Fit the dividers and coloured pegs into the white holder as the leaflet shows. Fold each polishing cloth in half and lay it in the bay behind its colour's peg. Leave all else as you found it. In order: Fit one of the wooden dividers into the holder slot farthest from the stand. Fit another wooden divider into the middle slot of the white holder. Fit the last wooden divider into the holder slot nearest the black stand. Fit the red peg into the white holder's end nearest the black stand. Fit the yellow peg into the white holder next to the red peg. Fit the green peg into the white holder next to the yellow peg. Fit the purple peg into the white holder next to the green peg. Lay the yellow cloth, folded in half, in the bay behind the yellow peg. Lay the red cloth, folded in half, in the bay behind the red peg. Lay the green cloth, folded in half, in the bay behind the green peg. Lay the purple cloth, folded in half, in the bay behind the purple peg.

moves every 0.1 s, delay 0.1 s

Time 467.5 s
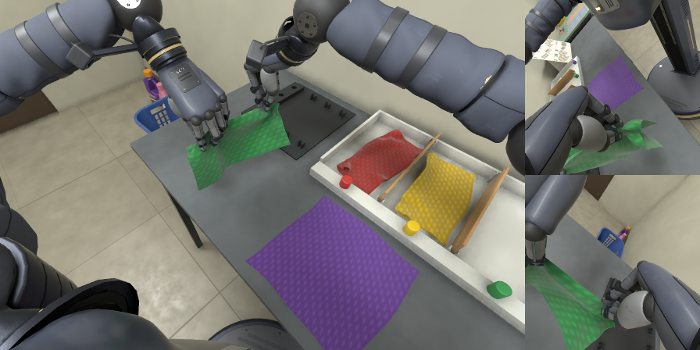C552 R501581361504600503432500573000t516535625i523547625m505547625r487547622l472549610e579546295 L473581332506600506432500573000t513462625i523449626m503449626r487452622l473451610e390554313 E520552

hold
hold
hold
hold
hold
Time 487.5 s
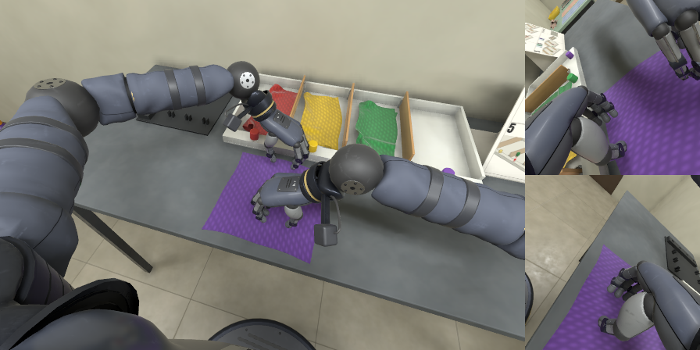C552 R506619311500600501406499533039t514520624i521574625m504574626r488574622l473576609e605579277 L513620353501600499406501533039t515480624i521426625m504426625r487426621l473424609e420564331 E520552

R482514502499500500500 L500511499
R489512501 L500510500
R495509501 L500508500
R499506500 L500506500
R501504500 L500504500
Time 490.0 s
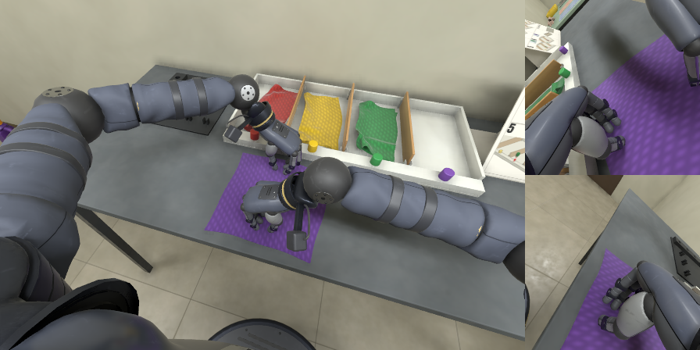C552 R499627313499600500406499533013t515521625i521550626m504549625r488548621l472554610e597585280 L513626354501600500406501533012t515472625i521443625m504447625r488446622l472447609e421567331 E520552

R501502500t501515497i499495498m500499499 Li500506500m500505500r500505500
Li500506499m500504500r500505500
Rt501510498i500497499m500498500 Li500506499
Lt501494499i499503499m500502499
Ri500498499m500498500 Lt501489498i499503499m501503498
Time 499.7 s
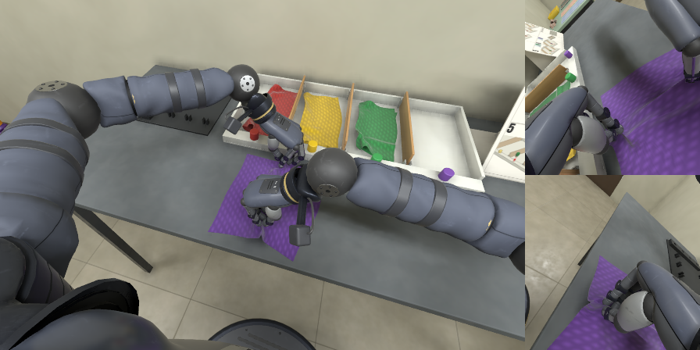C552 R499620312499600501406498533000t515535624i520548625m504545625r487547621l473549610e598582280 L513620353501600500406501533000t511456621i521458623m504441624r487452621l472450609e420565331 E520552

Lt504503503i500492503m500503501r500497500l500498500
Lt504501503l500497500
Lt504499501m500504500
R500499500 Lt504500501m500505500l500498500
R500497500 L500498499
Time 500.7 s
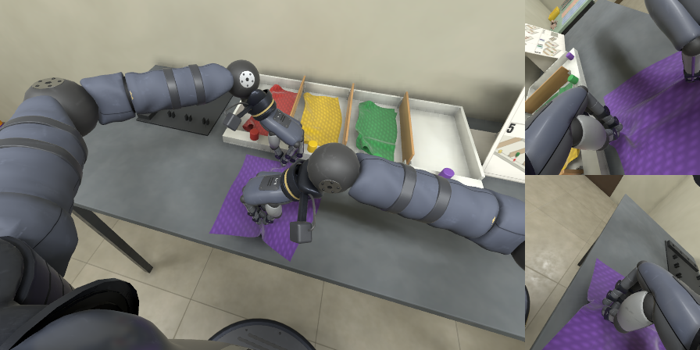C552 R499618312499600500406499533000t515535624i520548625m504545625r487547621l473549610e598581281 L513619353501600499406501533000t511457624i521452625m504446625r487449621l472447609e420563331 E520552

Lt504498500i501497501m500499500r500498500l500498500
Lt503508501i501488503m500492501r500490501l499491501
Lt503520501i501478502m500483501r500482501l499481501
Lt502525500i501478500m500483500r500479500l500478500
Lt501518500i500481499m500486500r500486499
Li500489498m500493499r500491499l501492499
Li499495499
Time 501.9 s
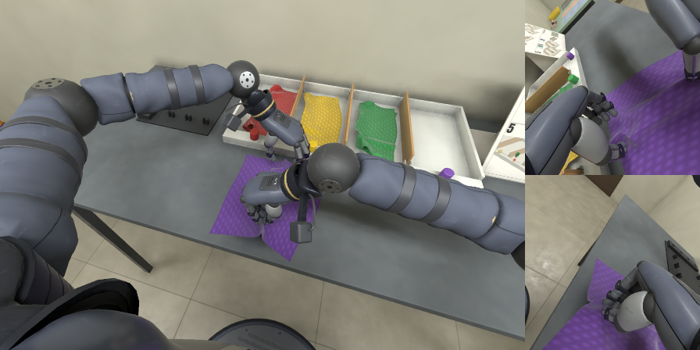C552 R499618312499600500406498533000t515535624i520548625m504545625r487547621l473549610e598581281 L513619353502600501406501533042t515482625i521425625m504425625r487424621l472423609e420564331 E520552

L500514501t500501500
L500511500
L500508500
L500506500
L500504500
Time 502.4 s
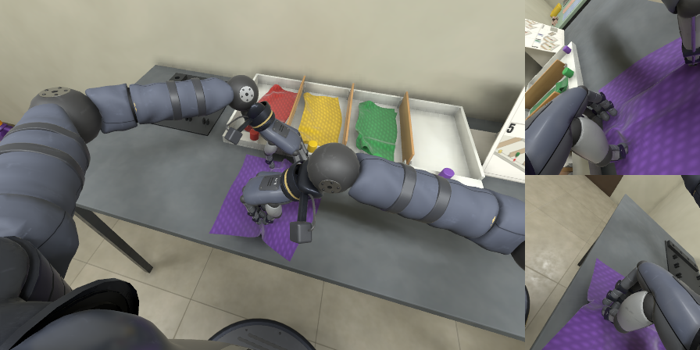C552 R499618312499600500406498533000t515535624i520548625m504545625r487547621l473549610e598581281 L513626354503600502405502531045t515484625i521423625m504423625r487422621l472420609e420567331 E520552

hold
hold
hold
Lt499495500i500504500m500504500r500504500l501504500
Lr500505500l501505500
Li500504500m500505500
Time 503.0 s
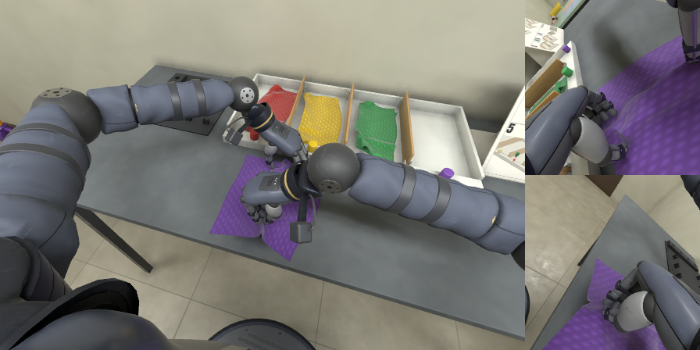C552 R499618312499600501406498533000t515535624i520548625m504545625r487547621l473549610e598581281 L514627354502600503405501531043t515483625i521425625m504425625r487424621l472422609e420567331 E520552

Lt500494499i500504500m500505500r500505500l500505500
Li500504500r500505500l500504500
Lt500499499i500504500m500504500l500504500
L501502499i500504500m500505500r500505500l500505500
Li500504500r500505500l500505500
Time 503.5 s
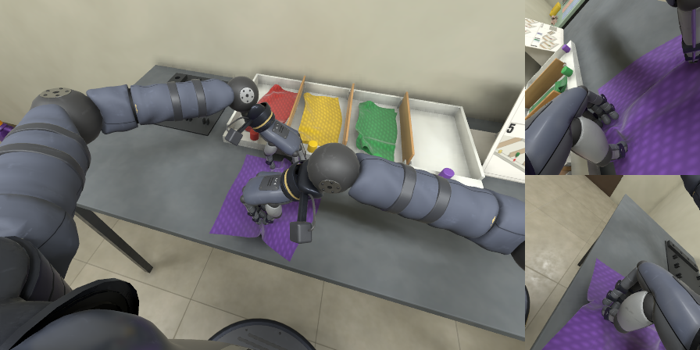C552 R499618312499600501406499533000t515535624i520548625m504545625r487547621l473549610e598581281 L513627354502600503405501531035t515482624i521431625m504431625r487431621l473429609e420567331 E520552

Li500504500m500505500l500505500
Li500505500m500505500r500505500l500505500
Lt500500501i500505500m500505500r500505500l500505500
Li500506500m500505500l500505500
Li500507499m500505500r500505500l500505500
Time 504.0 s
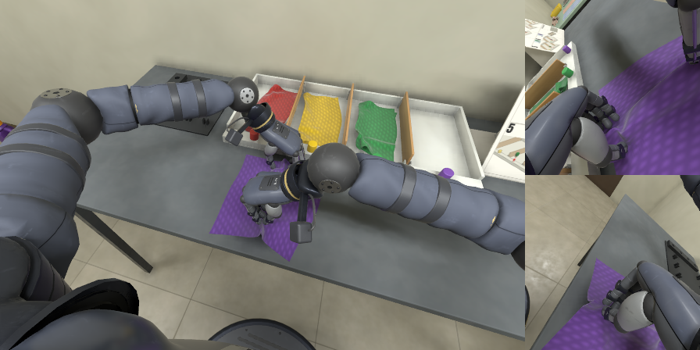C552 R499618312499600501406498533000t515535624i520548625m504545625r487547621l473549610e598581281 L514627354503600503405502531031t515482624i521434626m504439625r487439621l473437609e420567331 E520552

Li500507499m500505500r500505500l500505500
Li500507499m500505500r500505500l500505500
Li500505500m500505500r500505500l500505500
Li500504500m500505500r500505500l500505500
Li500504500m500505500r500505500l500506500
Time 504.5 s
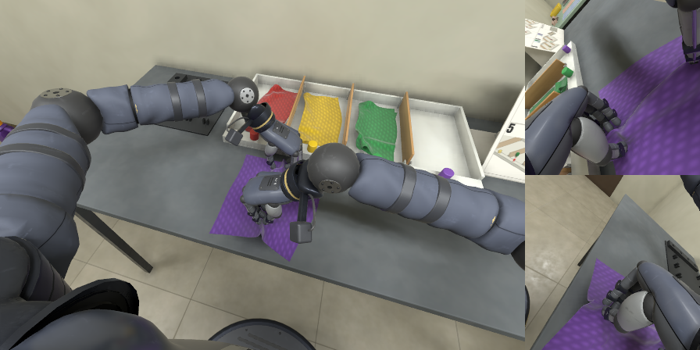C552 R499618312499600501406498533000t515535624i520548625m504545625r487547621l473549610e598581281 L514627354503600503405502531022t515481625i521443625m504446625r487446622l472444609e420567331 E520552

Li500505500m500505500r500505500l500506500
Li500505500m500505500r500505500
Li500506500
Li500507499
Lt500490499i500503499
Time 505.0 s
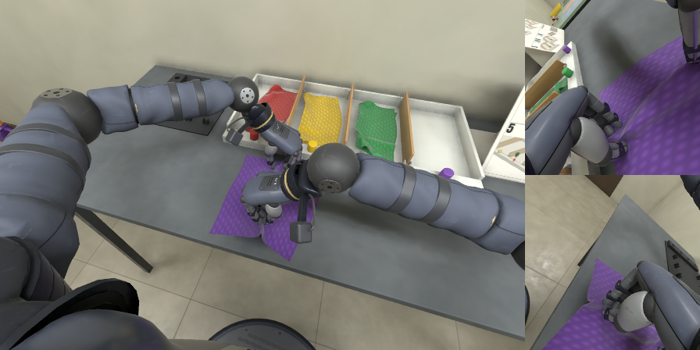C552 R499618312499600501406498533000t515535624i520548625m504545625r487547621l473549610e598581281 L514627354503600503405502531017t515482625i521448626m504452626r487453622l472451609e420567331 E520552

Lt500485498i499504498m501503498
Lt501481497i499504498m501504498
Lt501484497i500503499
Lt501485497i500503499
hold
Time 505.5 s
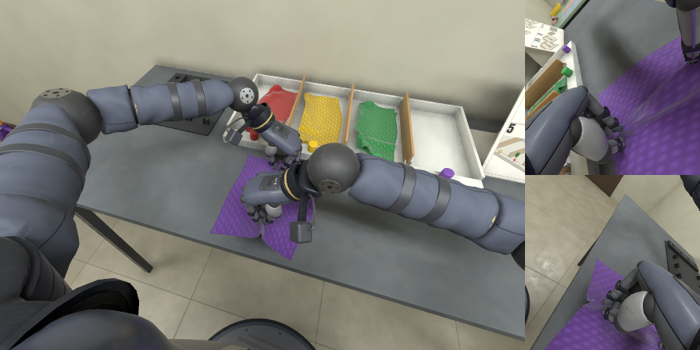C552 R499618312499600501406499533000t515535624i520548625m504545625r487547621l473549610e598581281 L514627354502600503405502531005t514474624i521454624m504453625r487453622l472451609e420567331 E520552

hold
Li499504498
Lt502491498i499504498
hold
hold
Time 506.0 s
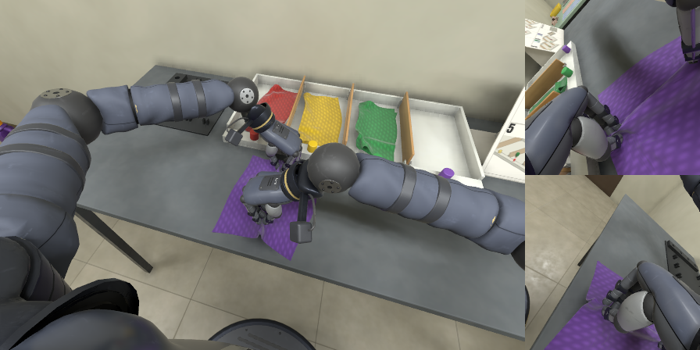C552 R499618312499600501406498533000t515535624i520548625m504545625r487547621l473549610e598581281 L514627354503600503405502531000t513468623i520453624m504454625r487453622l472451609e420567331 E520552

hold
Rt501512496i500493497m500500499r500502501l499503500
R500501500t501501499i501506501m500512501r499513502l496512501
R501507500t500488500i501521501m500524501r499522501l498520501
R502514499t500483501i500524501m500527501r500521500l501524500
R502517499t500483501i500519500r501513499l502516499
R502516500t500491501i500511499r501510499
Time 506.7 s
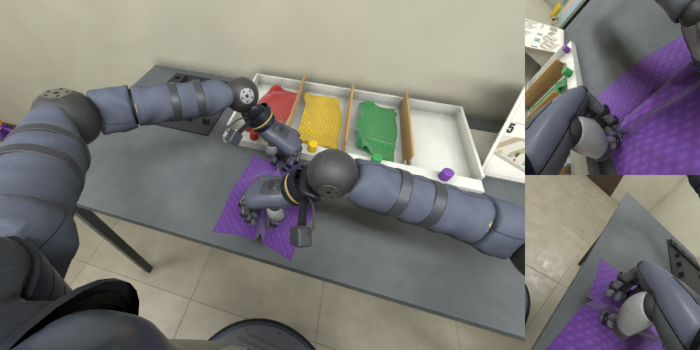C552 R499622312499600500406499533030t515524624i521568626m504569626r487568622l471571610e598582280 L514627354503600503405502531000t513468623i520453624m504454625r487453622l472451609e420567331 E520552

R501512500t500497500m500503500l501505499
R500509500
R500505500
Rt500498500i500502500m500503500r500503500l500503500
R502502500t500497500
R503502499t500495500i500504500m500504500r500504500l500504500
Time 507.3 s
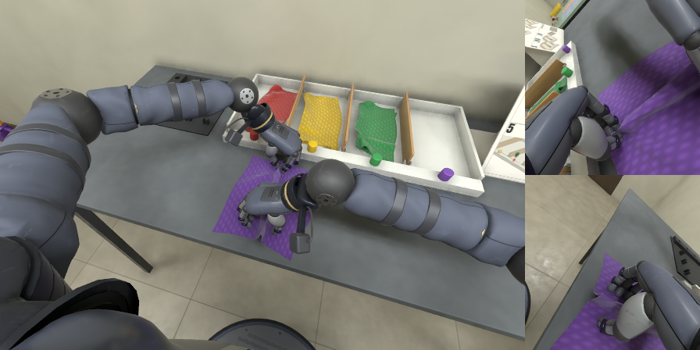C552 R500627312499600501406499533042t515518624i521576625m504575625r487576621l472578609e598585279 L514627354503600503405502531000t513468623i520453624m504454625r487453622l472451609e420567331 E520552

R503502499t499493500i500504500m500504500r500503500l500503500
R504502499t499491501m500505500r500503500l500503500
R504502499t499488501i500504500m501507500r500504500l500504500 Lm500503499
R504502499t499488501r500503500l500503500
R504502499t500485500i500505500m500504500r500505500l500505500
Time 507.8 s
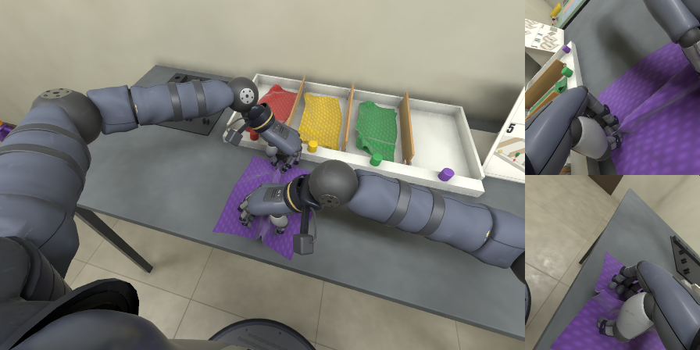C552 R501627312499600501406498533050t515516624i521581625m504582625r487581621l472583609e600585278 L514627354503600503405502531000t513468623i520453624m504454625r487453622l472451609e420567331 E520552

R505502499t500486499i500503500m500501500r500503500l500502500
R505503499t500483499i500505500m500503500r500505500l500504499
R504502499t500486498m500503500
R503502499t500488499
hold
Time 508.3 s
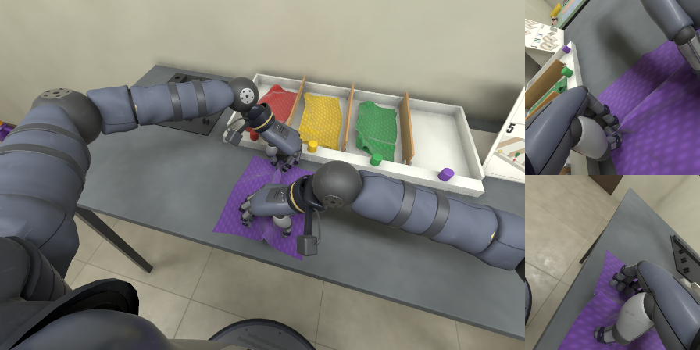C552 R502627311499600501406499533070t515502624i521587625m504587625r487588621l472589609e601585277 L514627354503600503405502531000t513468623i520453624m504454625r487453622l472451609e420567331 E520552

Rt500507501i499496500m500498500r500494500l501494501
Rt501518502i499493500m500495500
Rt501525501i499490500m500494500
Rl500498500
Rt501518500i500495500m500496500r500497500l500497500
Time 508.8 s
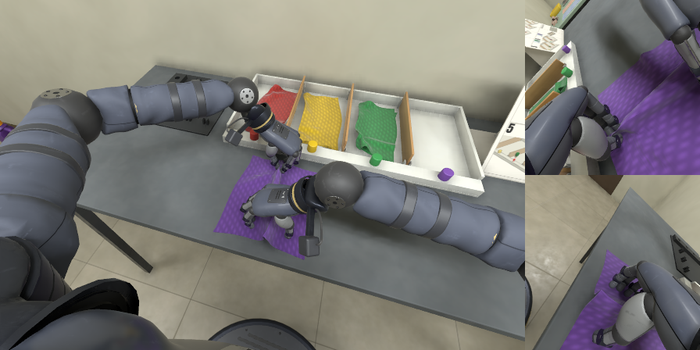C552 R503627311499600501406499533066t515502624i521582625m504585625r487583621l473584609e601585277 L514627354503600503405502531000t513468623i520453624m504454625r487453622l472451609e420567331 E520552

R498502500500500501500i500497500m500496500r500495500l500495500
Rt500496499i501510500m500505500r500507500l500508499
Rt500494499
hold
R500502500t501494500l500502500
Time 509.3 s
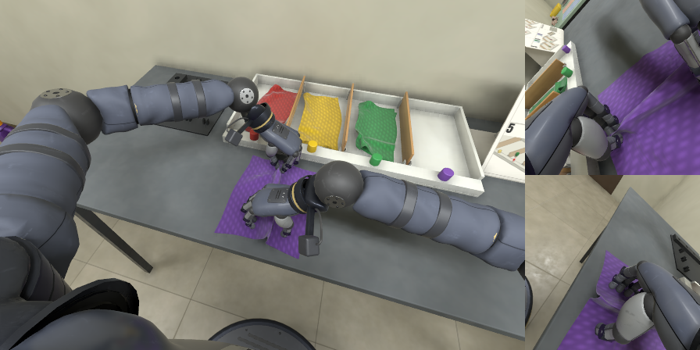C552 R503627311499600501406499533062t515508624i521584625m504586625r487586622l473589609e601585277 L514627354503600503405502531000t513468623i520453624m504454625r487453622l472451609e420567331 E520552

hold
hold
Rt501495500
R501502500500500501500t501494500
R502501499501500504500
R503501499501500504500
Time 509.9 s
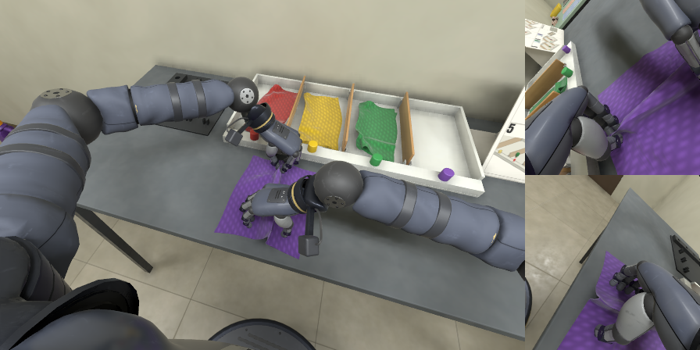C552 R503627311498600501406498533066t515507624i521587625m504588625r487589621l473591609e601585277 L514627354503600503405502531000t513468623i520453624m504454625r487453622l472451609e420567331 E520552

R506502498501500503500
R508502498
R509503497t501493499
R509503497t500492499
R509503498t500491499
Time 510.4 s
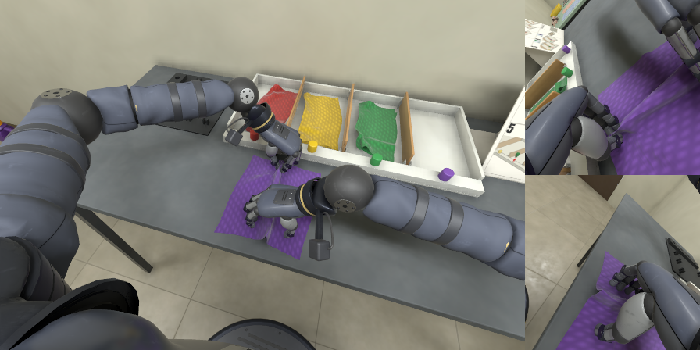C552 R505626311494600502406493533064t515508624i521588625m504588625r487589621l473591609e605586274 L514627354503600503405502531000t513468623i520453624m504454625r487453622l472451609e420567331 E520552

R508503498t500490500
R509503498t500490500
R508503498
Rt500490499
hold
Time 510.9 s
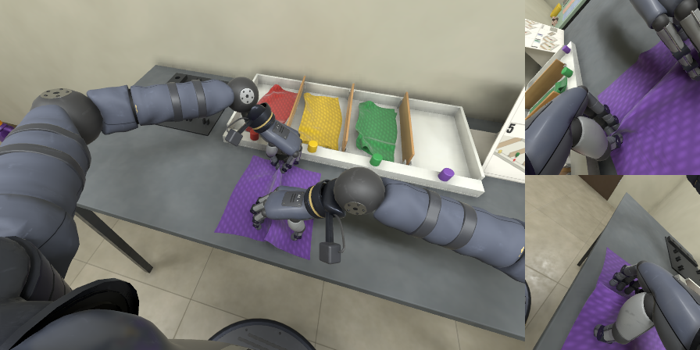C552 R508626310494600502406494533066t516506625i521588625m504588625r487589621l473591609e608585271 L514627354503600503405502531000t513468623i520453624m504454625r487453622l472451609e420567331 E520552

hold
hold
R501498500t500501500i500495500m500495500r500495500l500495500
R498493501t500507500r500491500l500491500
R489490503500499498500t500512500i500495500m500495500r500495500l500495500
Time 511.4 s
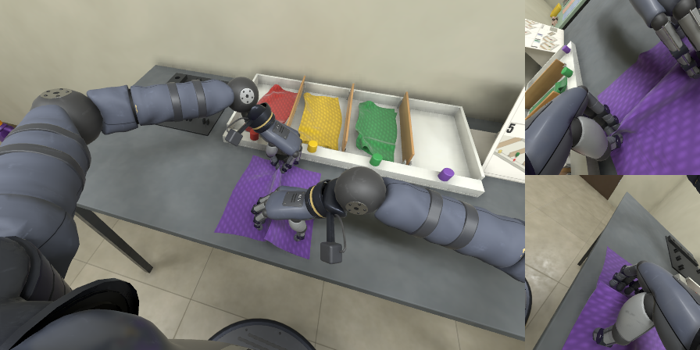C552 R508626310494600502406494533067t515503624i521585625m504585625r487586621l473587609e607585271 L514627354503600503405502531000t513468623i520453624m504454625r487453622l472451609e420567331 E520552

R482492505499498495500t500512500i500495500m500495500r500495500l500495500
R481497506t500505500i500495500m500495500r500495500l500494500
R484501505t500503500i500495500m500495500l500495500
R491504503t499503500i500495500m500495500r500495500l500496500
R496506501i500496500m500496500
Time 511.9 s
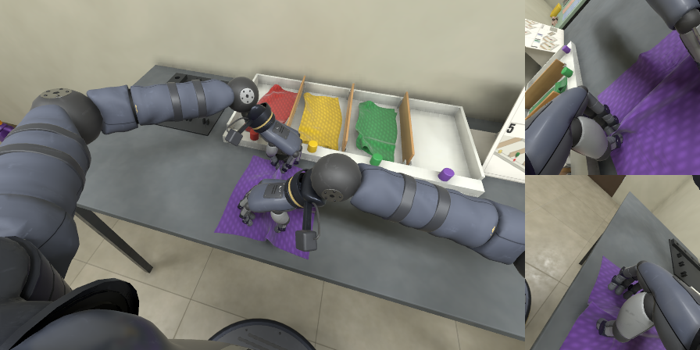C552 R500624312499600501405498532047t515516624i521578625m504578625r487577622l473578609e600583279 L514627354503600503405502531000t513468623i520453624m504454625r487453622l472451609e420567331 E520552

R499507501t500502500i500499500m500499500r500495500l500496500
R500507500t501508499i500496499m500498499r500495500l500496500
R500506500t500502500i500499500m500499500r500497500l500497500
R500505500t500507499i500495500m500497500r500497500l500497500
Rt500498501i500501501m500500501r500503500l500503500
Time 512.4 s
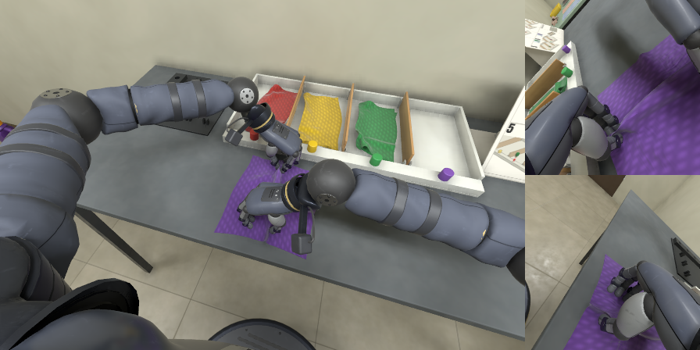C552 R500627312498600501405498532037t515521624i521573625m504574625r487572622l473573609e598585279 L514627354503600503405502531000t513468623i520453624m504454625r487453622l472451609e420567331 E520552

Rt500498500
Rt500497501
Rt499497501
Rt500502501i500495500m500495500r500496500l500496500
Rt500504500i500494500r500495500l500495500
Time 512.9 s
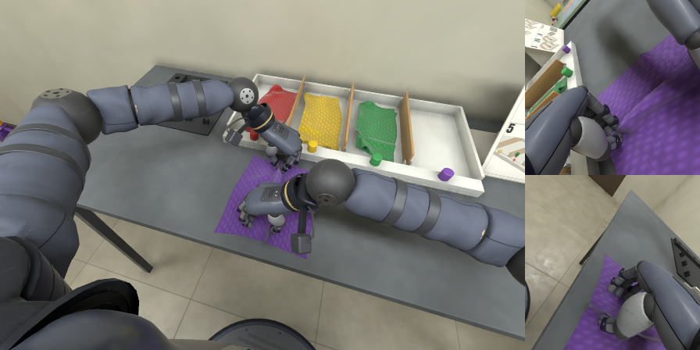C552 R500627312499600501405498532038t515521624i521574626m504574626r487574622l472576609e598585279 L514627354503600503405502531000t513468623i520453624m504454625r487453622l472451609e420567331 E520552

Rt500505500i500493500m500494500r500495500l500495500
Rt500506500i500493500m500494500r500495500l500495500
Ri500493500m499494500r500495500l500495500
Rt500502500i500493500m499494500r500495500l500495500
Ri500493499m500494499r500495500l500495500
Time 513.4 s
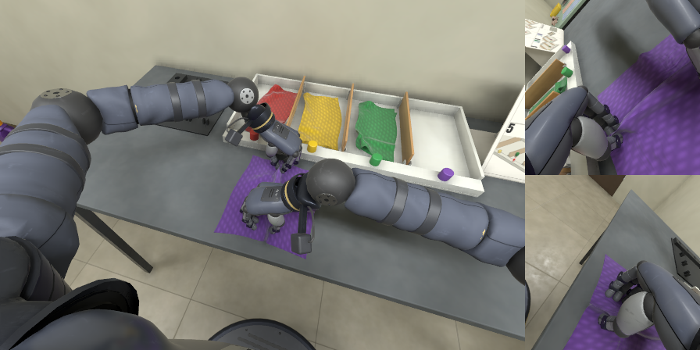C552 R500627312499600501405499532026t515522625i521563626m504565626r487566622l472568609e598585279 L514627354503600503405502531000t513468623i520453624m504454625r487453622l472451609e420567331 E520552

Ri500493499m500494499r500495500l500495500
Ri500494500m500494500r500495500l500495500
Ri500496500r500495500l500495500
Ri500495500m500496500r500495500l500495500
Ri500494500m500495500r500495500l500495500
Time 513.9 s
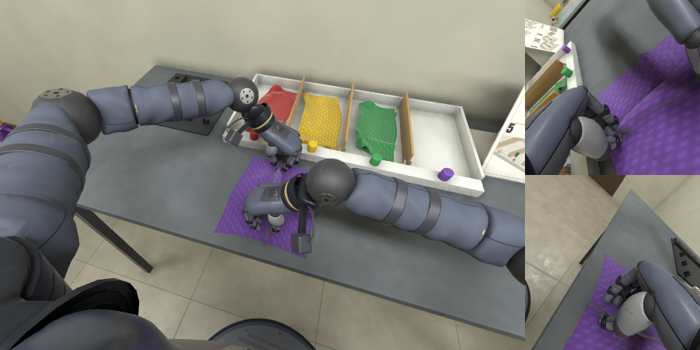C552 R500627312499600501405499532018t515522625i521554626m504557626r487559622l472560609e598585279 L514627354503600503405502531000t513468623i520453624m504454625r487453622l472451609e420567331 E520552

Rm500495500r500495500l500495500
Ri500495499m500495500r500495500l501495500
Rm500494500r500494500l501495500
Rt500508499i500499500m500499500r500493500l500494500
Rt500513498i499497499m500499499l500495500
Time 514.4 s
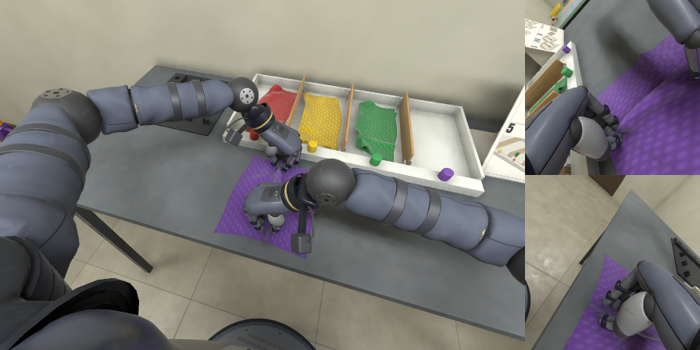C552 R500627312499600501405499532011t515522625i521548625m504549626r487551622l473553609e598585279 L514627354503600503405502531000t513468623i520453624m504454625r487453622l472451609e420567331 E520552

Rt500519497i499495498m501498499
Ri499495498m501497499
Rt501514497
Rt501512497i500496499m500497499
Rt501512497
hold
Rt501513497
Rm500498499
hold
R500501500
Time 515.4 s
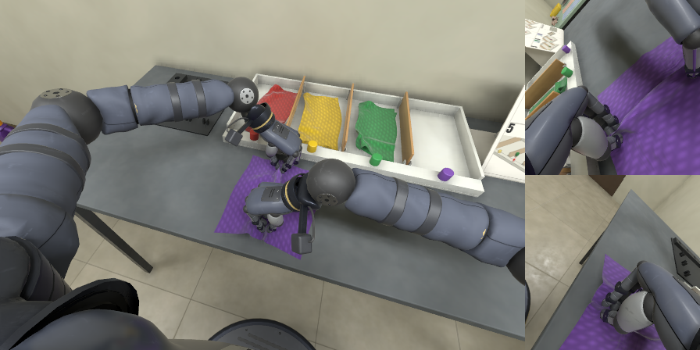C552 R500627312499600501405499532000t515531625i521544624m504546625r487547622l472549609e598585279 L514627354503600503405502531000t513468623i520453624m504454625r487453622l472451609e420567331 E520552

R500500500i499497499r500501500
R500500500t500510497i499502500m500502500r500504500l499504500
Rt500505499i500510502m500510501r500511501l499508500
Rt500501500i500514502m500513501r499516502l499514501
Rt500498500i500515501m500513500r500512500l500510500
Ri500509500l500506500
